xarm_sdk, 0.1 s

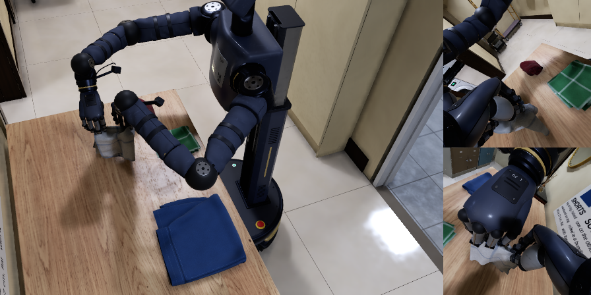R 557 78 978, -5 0 -100, 4 100 0, 0, tips 15 36 125, 22 50 126, 5 52 127, -12 47 121, -28 49 109. L 463 82 977, 5 0 -100, 5 100 0, 0, tips 18 -39 125, 21 -52 126, 5 -48 126, -12 -47 122, -28 -49 109. Base. Camera 552 1165 2046, -25 -62 -74, -95 31 6
right.set_servo_cartesian([556.7, 78.0, 977.6, 179.9, -2.8, 177.4])
right.set_gripper_position(0)
right.move_thumb(15.1, 36.3, 124.7)
right.move_index(22.3, 49.9, 125.5)
right.move_middle(4.9, 52.2, 126.7)
right.move_ring(-12.4, 47.4, 121.4)
right.move_little(-27.9, 48.8, 109.3)
left.set_servo_cartesian([462.8, 81.9, 977.4, -179.9, 3.0, 177.2])
left.set_gripper_position(0)
left.move_thumb(18.4, -39.3, 125.1)
left.move_index(21.5, -52.1, 126.2)
left.move_middle(5.0, -48.0, 125.8)
left.move_ring(-12.3, -46.7, 121.9)
left.move_little(-27.7, -49.0, 109.3)
base.move(0.0, 0.0, 0.0)

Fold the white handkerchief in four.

right.set_servo_cartesian([556.8, 77.9, 977.9, 179.9, -2.8, 177.5])
right.move_thumb(18.9, 70.4, 108.5)
right.move_index(18.3, 30.0, 116.5)
right.move_middle(5.0, 39.3, 119.9)
right.move_ring(-12.4, 47.2, 121.3)
right.move_little(-27.7, 49.6, 109.3)
left.set_servo_cartesian([462.6, 81.9, 977.4, -179.9, 3.0, 177.2])
left.move_thumb(19.5, -74.3, 106.9)
left.move_index(18.8, -31.8, 116.9)
left.move_middle(4.9, -37.7, 120.4)
left.move_ring(-12.4, -47.3, 121.7)
left.move_little(-27.6, -49.0, 109.3)
